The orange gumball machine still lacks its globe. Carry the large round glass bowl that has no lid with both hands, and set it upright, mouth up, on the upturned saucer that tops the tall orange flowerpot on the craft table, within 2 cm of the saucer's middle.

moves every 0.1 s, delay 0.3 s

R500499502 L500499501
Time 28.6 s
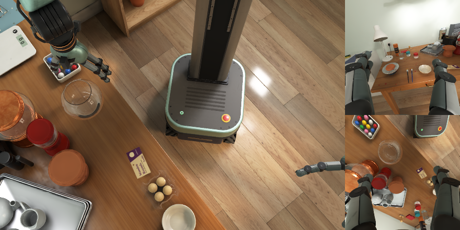C569 R441704360500600500599500488126t500425646i512574647m488574647e416589411 L597702277418507443445523581126t500575645i512426647m488426647e639685389

hold
R500499501499500500500
R499499499
R497500498498500500500
R496501497496500501500
R495501496495500501500
R493501495495500500500
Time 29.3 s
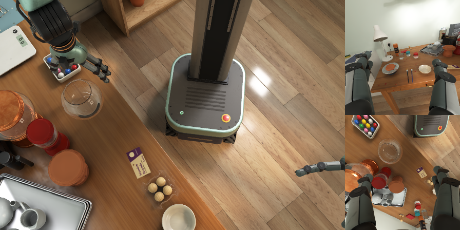C569 R440704359500600499599500488126t500425646i512574647m488574647e415590412 L597702277418507443445523581126t500575645i512426647m488426647e639685389

R492501494494500501500
R491502493493500501500
R491502492493500501500
R489503490492500502500
R489503490491501502500
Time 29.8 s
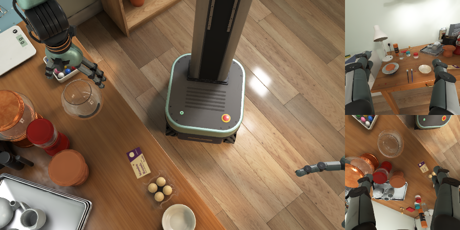C569 R437705355499599488599499488126t500425646i512574647m488574647e411598419 L597702277418507443445523581126t500575645i512426647m488426647e639685389

R489503489490502502500 L501499501
R488503489489502503500
R487503489489502503500
R487503489489502503500e499534521
R487504488488503504500e501536520
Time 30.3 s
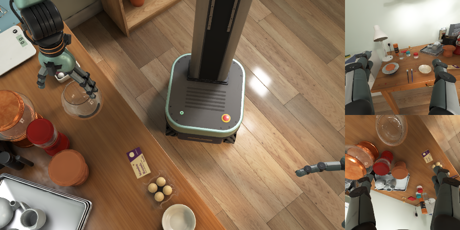C569 R430707348496596471599500486126t500425646i512574647m488574647e408610428 L597701277418507443445523581126t500575645i512426647m488426647e639685389

R487504488488504504500e504538519
R488504488488505504500e507540519
R489504488488505504500
R490504489488506505500
R491503490488506505500
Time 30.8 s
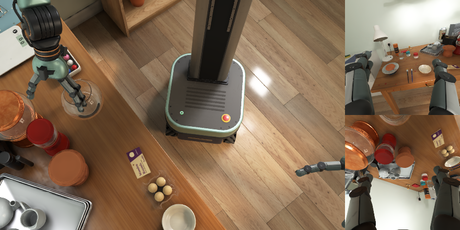C569 R423710340488587452598502480126t500425646i512574647m488574647e409629439 L597701277418507443445523581126t500575645i512426647m488426647e639685389

R492504490488506505500
R493504490489507505500
R496504491489508505500
R497504491489509505500
R499504492490509504500
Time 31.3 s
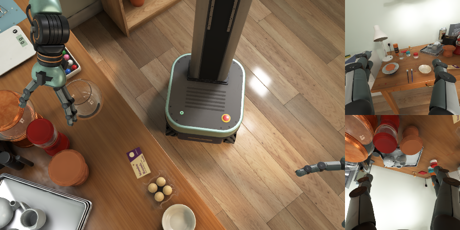C569 R418712333475573437595505468126t500425646i512574647m488574647e418652446 L597701277418507443445523581126t500575645i512426647m488426647e639685389

R501503493491508504500
R503503494492508504500
R505503494493509504500
R507502494493509504500
R509501494493509504500
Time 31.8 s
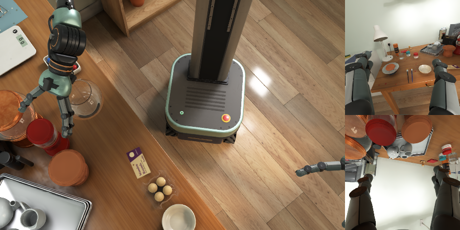C569 R417715328459559430588504452126t500425646i512574647m488574647e434674447 L597701277418507443445523581126t500575645i512426647m488426647e639685389

R510500494494508504500
R511500495495508503500
R513499495495508502500
R513498496496507502500
R514497496496507503500
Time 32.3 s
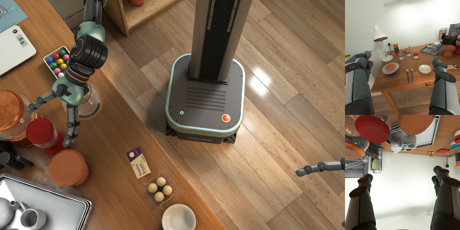C569 R422716324445548432579503438126t500425646i512574647m488574647e454689443 L597701277418507443445523581126t500575645i512426647m488426647e639685389

R514497496497507502500
R514497496497506502500
R514496496497505502500
R513496497498504501500
R512495497499504501500
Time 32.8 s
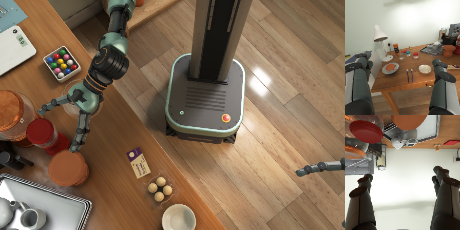C569 R429714321434541437570501428126t500425646i512574647m488574647e473696438 L597702277418507443445523581126t500575645i512426647m488426647e639685389

R512495497499504501500
R510495498498503501500
R508496499498503501500
R507496499
R506497499500502500500
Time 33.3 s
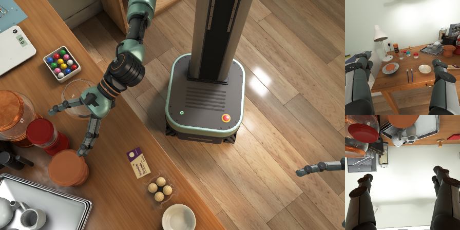C569 R436712320429538441564500423126t500425646i512574647m488574647e486697433 L597702277418507443445523581126t500575645i512426647m488426647e639685389

R504497500
hold
R500499501
hold
hold
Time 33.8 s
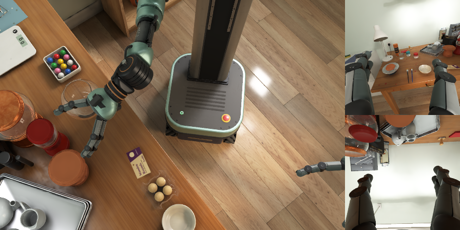C569 R439711319427538443562500422126t500425646i512574647m488574647e491697431 L597702277418507443445523581126t500575645i512426647m488426647e639685389

hold
hold
R499499502
hold
hold
R500499502
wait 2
R499502501 L500501501
R499506501e500506499 L499505501e499506499
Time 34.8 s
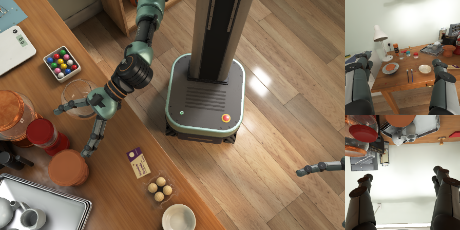C569 R438711319427538443562500422126t500425646i512574647m488574647e491697431 L597702277418507443445523581126t500575645i512426647m488426647e639685389

R500510501e500513499 L499510501e499512499
R500515501e501518499 L500515501e500518499
R500519501e500520499 L500519501e500520499
R499523501e500521499 L500523501e498521499
R499525501e500520500 L499524501e497521498
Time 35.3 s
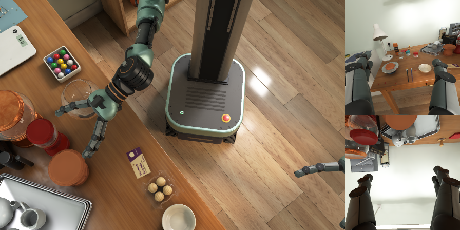C569 R438716319427538443562500422126t500425646i512574647m488574647e491702431 L597706277418507443445523581126t500575645i512426647m488426647e639689389

R499523501e500521499 L499522502e498521499
R500520501e500520499 L499520501e499520499
R500518501e500520499 L500518501e500520499
R500520501e500521499 L500519501e500521499
R500520501e500521499 L500520501e500521499
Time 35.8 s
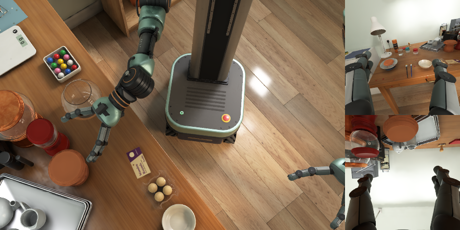C569 R438728319427538443562500422126t500425646i512574647m488574647e491713432 L597719277418507443445523581126t500575645i512426647m488426647e638701389

R499518501e500520499 L500518501e500520499
R499519501e500520499 L499518501e499520499
R500520501e500521499 L500519502e500521499
R500520501e501521499 L500520502e499521499
R500520501e500520499 L500520501e499520499
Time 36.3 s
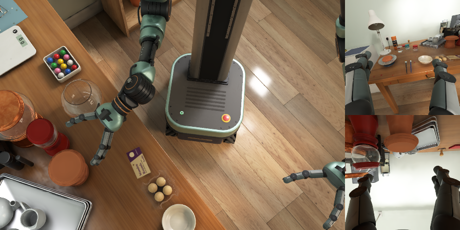C569 R438740319427538443562500422126t500425646i512574647m488574647e490724431 L597730277418507443445523581126t500575645i512426647m488426647e638712389

R499520501e500520499 L499519501e499520499
R499520501e500520499 L499519501e499520499
R500518501e500520499 L500517501e500520499
R500519501e500521499 L500519501e499521499
R500519501e500521499 L500519501e500521499
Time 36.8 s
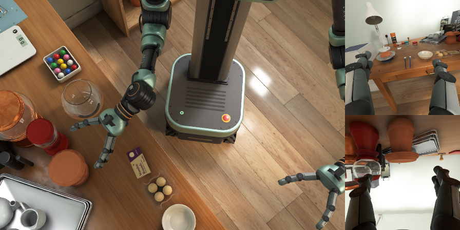C569 R438751319427537443562500422126t500425646i512574647m488574647e490736431 L597742277418507443445523581126t500575645i512426647m488426647e638723389

R499520501e500521499 L499520501e499521499
R499520501e500521499 L499520501e499521499
R500520501e500520500 L500519501e499520499
R500519501e501520500 L500518501e500520499
R500516501e500520499 L500516501e500520500
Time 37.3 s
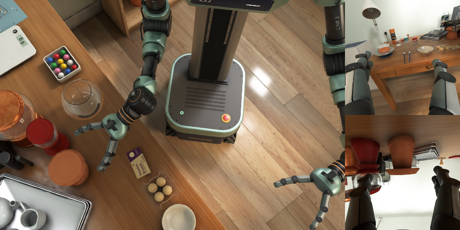C569 R438762319427538443562500422126t500425646i512574647m488574647e490747431 L597753277418507443445523581126t500575645i512426647m488426647e638735389

R500512501e500520499 L500512501e502519500
R500507501e500513499 L500507501e501513500
R499502501
hold
hold
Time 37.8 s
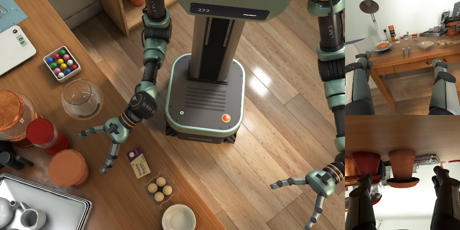C569 R438770319427537443562500422126t500425646i512574647m488574647e491757431 L597761277418507443445523581126t500575645i512426647m488426647e639745389

hold
R499501500t500501500i500499500m500499500 Lt500499500i500501500m500501500
R492502495t500509500i500491500m500491500 Lt500491500i500509500m500509500
R484504490499500500500t500512500i500488500m500488500 Lt500488500i500512500m500512500
R477507486t500511500i500489500m500489500 L499499501t500489500i500511500m500511500
R475509483t500508499i500491499m500491499 Lt500491500i500511500m500511500
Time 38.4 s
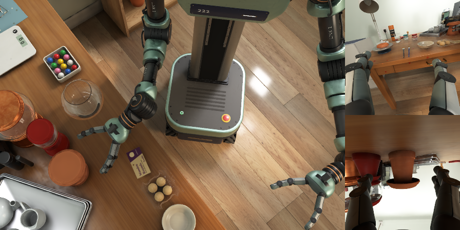C569 R438771319427538443562500422126t500426646i512573647m488573647e489757430 L597761277418507443445523581126t500574646i512427647m488427647e639744389

R476509483t500506500i500496500m500496500 Lt500493500i500511500m500511500
R479508486t500503500i500501500m500501500 Lt500494500i500511500m500511500
R484506489t500502502i500495501m500495501 Lt500494500i500511500m500511500
R488505492t500498500i500498500m500498500 Lt500494500i500511500m500511500
R493503496t500502500i500496500m500496500 Lt500493500i500511500m500511500
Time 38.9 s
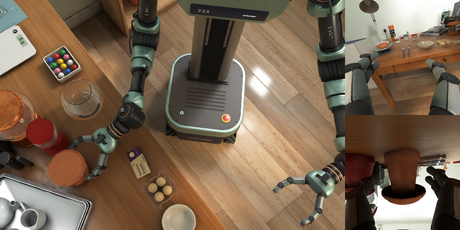C569 R426775310427537442562500422100t500441646i512558647m488558647e477756422 L597761277418507443445523581097t500559646i512445647m488445647e639744389

Rt500513500i500491500m500491500 Lt500492500i500511500m500511500
R500499501t500502500i500499500m500499500 Lt500491500i500511500m500511500
Rt500498499i500502499m500502499 Lt500491500i500505500m500505500
Lt500491500i500505500m500505500
Lt500491500
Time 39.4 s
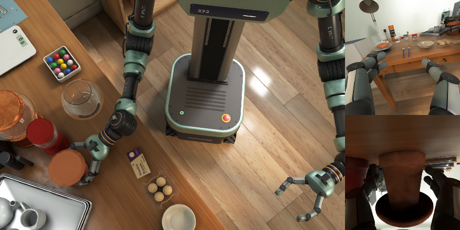C569 R422777306427537442562500422089t500447647i512552647m488552647e475755419 L597761277418507443445523581071t500549646i512461647m488461647e639744389

Ri500502500m500502500 Lt500499499i500503499m500503499
L499498502t500491498i500509498m500509498
Lt500498500i500501500m500501500
Lt500491499i500505500m500505500
Lt500499501i500496501m500496501
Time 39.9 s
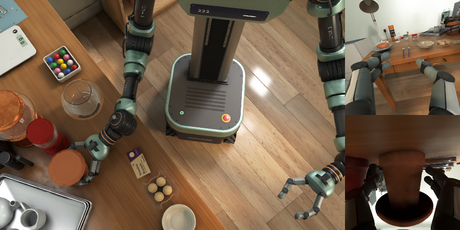C569 R422777307427537442562500422098t500442645i512557646m488557646e475755419 L597761277418507443445523581055t500539646i512467646m488467646e639744390

hold
Rt500510500i500491500m500491500
Rt500513500i500488500m500488500 Lt500501500
Ri500488500m500488500
Ri500488500m500488500
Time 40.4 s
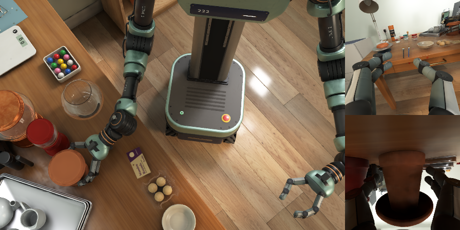C569 R422777307427537442562500422098t500442645i512557647m488557647e475755419 L597761278418507443445523581048t500533646i512468647m488468647e639745390

Rt500495500i500501500m500495500
Rt500499500i500495500m500496500
Rt500510500i500491500m500492500
Rt500518499i500484499m500485499 L500499501
R501497500
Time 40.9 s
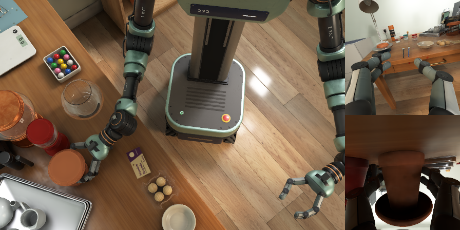C569 R422777306427537442562500422079t500450646i512547647m488544647e475755419 L597761278418507443445523581050t500534646i512467647m488467647e639745390

R504494499t500521498i500481498m500481498
R508492497499498500500t500522498i500481498
R512491496499495501500
R514491496500493501500
R516492495500492500500
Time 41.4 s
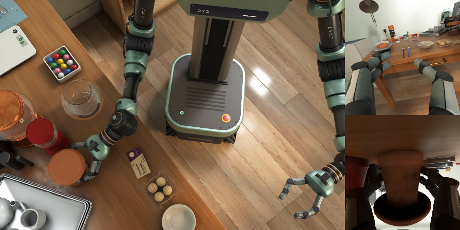C569 R423776306427537442562500422074t500451646i512543647m488542647e476755419 L597761277418507443445523581050t500534646i512467647m488467647e639745390

R517494494500490500500
R518495494500488500500
R518494494499487500500
R518494494499487500500
R517495494500487501500
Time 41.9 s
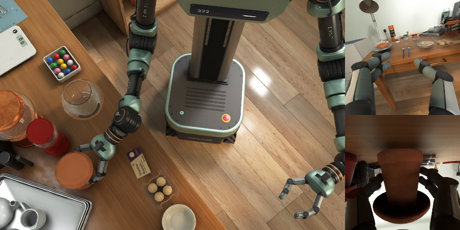C569 R432773303437537432573500432073t500452646i512542647m488541647e478756422 L597761278418507443445523581050t500534646i512467647m488467647e639744390

R516495494500487501500
R515496494500487500500
R515496494500486500500
R515496495500486500500
R514496495499486500500
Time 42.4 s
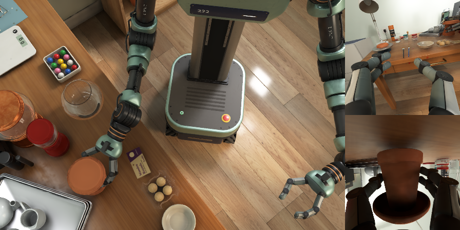C569 R442771299455537418588500452073t500452646i512542647m488541647e476756426 L597761278418507443445523581050t500534646i512467647m488467647e639744390

R513497493499486500500
R513498492500487500500
R512497492500487500500
R512497491500486500500
R511498490500486500500
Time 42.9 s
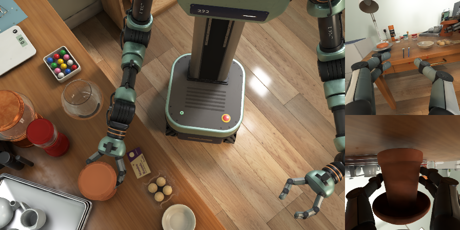C569 R450771295478537410597500476073t500452646i512542647m488541647e471755426 L597761278418507443445523581050t500534646i512467647m488467647e639744390

R511498489500486500500
R511499489500487500500
R511499488500487500500
R511499488500486500500
R511499487500486500500
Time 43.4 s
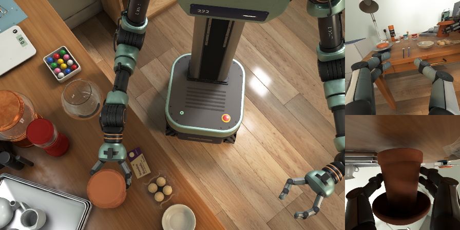C569 R457770289501537407600500501073t500452646i512542647m488541647e465753422 L597761278418507443445523581050t500534646i512467647m488467647e639745390

R511499487500487500500
R511499487500488500500
R511500488499489500500
R511501488499489500500
R510501489500490500500
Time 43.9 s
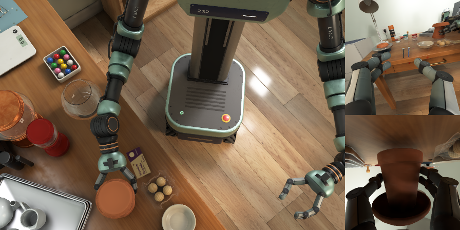C569 R464771281524537410597500526073t500452646i512542647m488541647e463750411 L597761277418507443445523581050t500534646i512467647m488467647e639745390

R510500488500491500500
R510502489500492500500
R509503491500494500500
R507504492500495500500
R506505493500495500500
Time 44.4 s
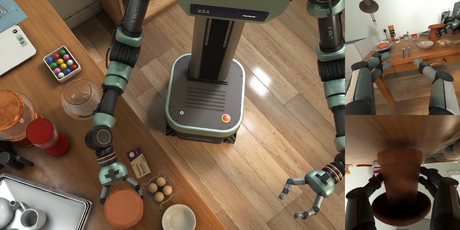C569 R470773274540537416590500543073t500452646i512542647m488541647e464747400 L597761277418507443445523581050t500534646i512467647m488467647e639745390

R505505495500496500500
R503505498
R501503500
hold
hold
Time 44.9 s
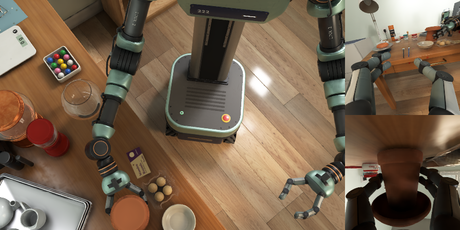C569 R474776270548537420586500551073t500452646i512542647m488541647e465744394 L597761277418507443445523581050t500534646i512467647m488467647e639745390

hold
hold
Rt500517499i500487499m500487498
R499501502t500506500i500496500m500496500
Rt500499500i500501500m500501500
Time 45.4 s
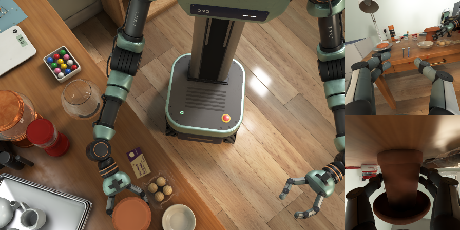C569 R474777270547537420586500551073t500452646i512542647m488541647e465744393 L597761278418507443445523581050t500534646i512467647m488467647e639744390

R499501503t500498500i500502500m500502500
R499500503t500497500i500503500m500503500
R498499505t500496500i500504500m500504500 L498499501
R493493513t500494500i500507500m500509500 L491500504501504500500
R487488523t500497500 L483501508502508500500
